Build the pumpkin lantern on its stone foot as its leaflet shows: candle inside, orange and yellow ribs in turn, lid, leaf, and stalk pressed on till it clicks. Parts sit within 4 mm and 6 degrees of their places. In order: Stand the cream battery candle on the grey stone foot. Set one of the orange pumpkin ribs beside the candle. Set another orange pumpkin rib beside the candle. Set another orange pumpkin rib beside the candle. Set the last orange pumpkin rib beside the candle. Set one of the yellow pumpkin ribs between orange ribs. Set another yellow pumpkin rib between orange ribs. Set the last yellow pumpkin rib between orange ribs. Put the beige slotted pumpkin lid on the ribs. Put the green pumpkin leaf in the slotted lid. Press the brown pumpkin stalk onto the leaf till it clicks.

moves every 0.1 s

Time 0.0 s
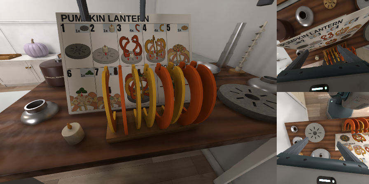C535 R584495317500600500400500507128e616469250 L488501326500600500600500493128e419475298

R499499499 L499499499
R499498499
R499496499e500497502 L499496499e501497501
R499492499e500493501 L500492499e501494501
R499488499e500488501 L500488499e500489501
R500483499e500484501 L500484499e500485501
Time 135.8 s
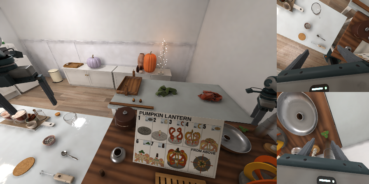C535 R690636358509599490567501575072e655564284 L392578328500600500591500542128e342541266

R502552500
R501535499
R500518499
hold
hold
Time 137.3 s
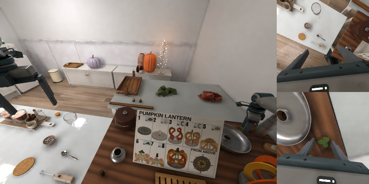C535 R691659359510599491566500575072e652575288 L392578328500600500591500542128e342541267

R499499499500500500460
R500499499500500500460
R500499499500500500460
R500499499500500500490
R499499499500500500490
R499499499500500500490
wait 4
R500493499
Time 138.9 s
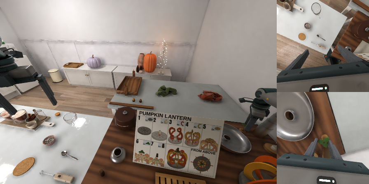C535 R690648358510599491566500575047e655569284 L392578328500600500591500542128e342541266

R484427469500499500500
R478428459
R472434448e523475444 Le501498502
R468440440
R464447432
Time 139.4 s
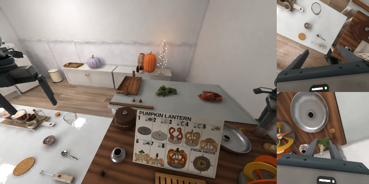C535 R682621342512599492565498576047e665558263 L392578329500600500591500542128e342541267

R461454427
R459462423499499502500
R457471420
R456481417
R455490416
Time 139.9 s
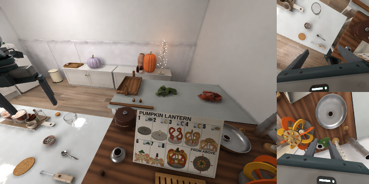C535 R666606313511599493565498576047e670558236 L392578329500600500591500542128e342541267

R455500416498500501500
R456507419e495512436 Le500499500
R460513427
R466517438
R476518456
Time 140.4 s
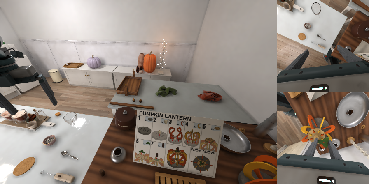C535 R650609283512599492564498576047e669562210 L392578329500600500591500542128e342541267

R485517472
R492512486
hold
hold
hold
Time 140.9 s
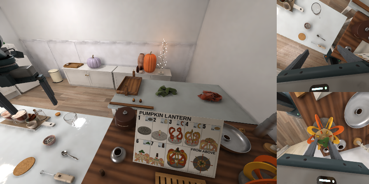C535 R646614276510599491565500576047e667563204 L392578329500600500591500542128e342541267

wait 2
R500500500
R499502500
R499503500
R499504499
R500503499
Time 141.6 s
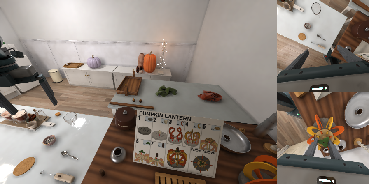C535 R646614276510599491565500576047e667563204 L392578329500600500591500542128e342541267

R500503499
R500503499
R500503499
R500504499
R500505499
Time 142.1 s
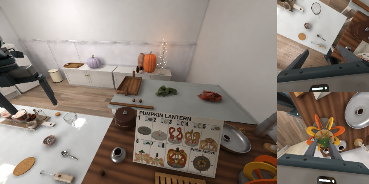C535 R646616276510599491565500576047e667563203 L392578329500600500591500542128e342541267

R500507499
R500507499
R500507499
R500507499
hold
